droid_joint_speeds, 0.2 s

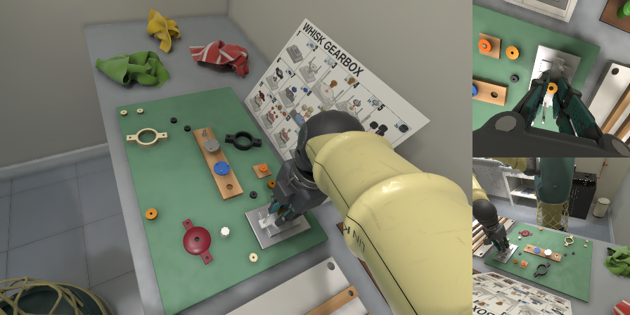R joints 126 44 37 100 113 62 60, 763 -327 898, 0 0 -100, -36 -93 0, 17. Torso joints 586. Base. Camera 498 -362 1361, 49 35 -80, 70 -71 12

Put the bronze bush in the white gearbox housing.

[-0.01, 0.00, 0.00, -0.01, 0.00, -0.01, 0.00, 0.89, 0.000, 0.000, 0.000, 0.00]
